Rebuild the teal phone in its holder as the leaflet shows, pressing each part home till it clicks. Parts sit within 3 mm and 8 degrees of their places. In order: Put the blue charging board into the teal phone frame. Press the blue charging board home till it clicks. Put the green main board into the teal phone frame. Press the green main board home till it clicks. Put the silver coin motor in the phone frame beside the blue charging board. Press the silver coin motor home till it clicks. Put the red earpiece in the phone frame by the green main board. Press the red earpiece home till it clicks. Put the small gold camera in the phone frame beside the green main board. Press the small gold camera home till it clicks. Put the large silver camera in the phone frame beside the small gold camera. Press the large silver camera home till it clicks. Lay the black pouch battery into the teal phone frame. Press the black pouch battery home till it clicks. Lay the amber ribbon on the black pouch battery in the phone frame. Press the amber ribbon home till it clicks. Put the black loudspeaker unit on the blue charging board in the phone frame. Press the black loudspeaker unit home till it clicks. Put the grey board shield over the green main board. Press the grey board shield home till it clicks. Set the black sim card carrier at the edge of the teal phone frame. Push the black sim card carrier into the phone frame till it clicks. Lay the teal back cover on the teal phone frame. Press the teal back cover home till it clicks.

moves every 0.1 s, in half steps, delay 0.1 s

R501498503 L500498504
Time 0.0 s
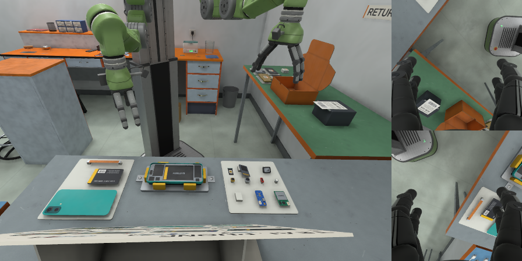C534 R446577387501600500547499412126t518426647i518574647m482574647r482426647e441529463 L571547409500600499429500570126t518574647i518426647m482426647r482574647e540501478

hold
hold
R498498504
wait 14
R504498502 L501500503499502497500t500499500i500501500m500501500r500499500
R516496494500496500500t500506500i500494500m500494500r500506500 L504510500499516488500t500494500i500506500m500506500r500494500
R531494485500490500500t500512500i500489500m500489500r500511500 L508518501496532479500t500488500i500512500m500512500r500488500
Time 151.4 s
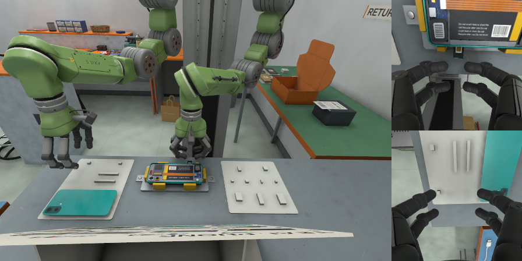C534 R421590348500600500501500400064t518460642i518540642m482540642r482460642e454544416 L500605367500600500400500499021t518518630i518480631m482482631r482518631e550553425

L512504503500496500500t500502500i500499500m500498500r500502500
L520510504500492500500
L522510505500492500500
L520508504498494499500
L513504499498496499500
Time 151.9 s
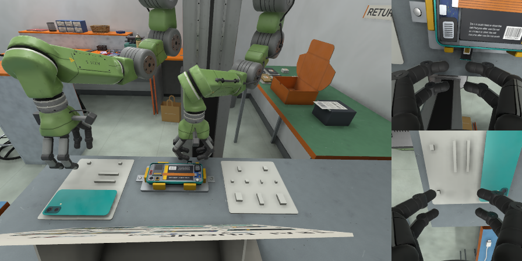C534 R421590348500600500501500400064t518460642i518540642m482540642r482460642e454544416 L504607368500600500400500494023t518520631i518480631m482480631r482520631e552555427

L506500492
L501498487
L500498485
L501498483
L503498484
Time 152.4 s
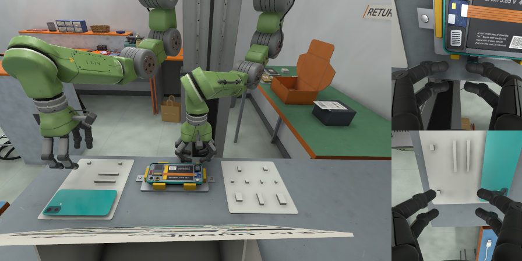C534 R421590348500600500501500400064t518460642i518540642m482540642r482460642e454544416 L504607365500600500400500492023t518520630i518480631m482480631r482520631e551554426

L503498479
L502498477
L502496466
L503496458
L504496456t501502501
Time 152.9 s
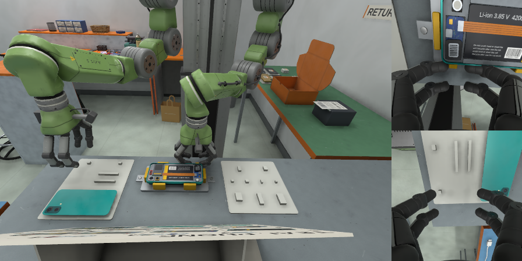C534 R421589349500600499501499400064t518460642i518540642m482540642r482460642e454544416 L504607362500600501400500494022t518518630i518480631m482480631r482520631e550554422

Lt501503501
hold
Lt501504502
R501504487 L505496465
R508506477 L505496485
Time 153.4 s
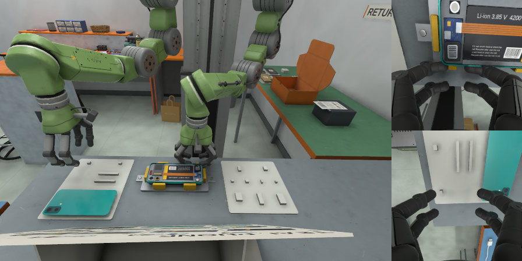C534 R421589350500600499501499400064t518460642i518540642m482540642r482460642e454544415 L504607362499600500400499497022t518518630i518480631m482480631r482520631e550554422

R514508463 L502494505t501504501
R522514451 L502490516
R530516443 L502480521
R533520440 L508466517498496499500
R535518441 L519454511491498500500t500499500
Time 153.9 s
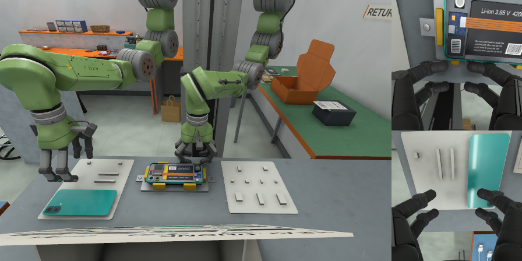C534 R426593336500600501501501400064t518460642i518540642m482540642r482460642e454544406 L505604364500600499400500493026t519522631i518480631m482480631r482520631e552553426

R532516448e503502473 L538454504480500500500t500498499e526490531
R526512457e503498464 L555460494470502498500
R518508469 L570472490460504497500
R511504481 L578482491449506497500t500499500
R505500493 L578484493444506497500
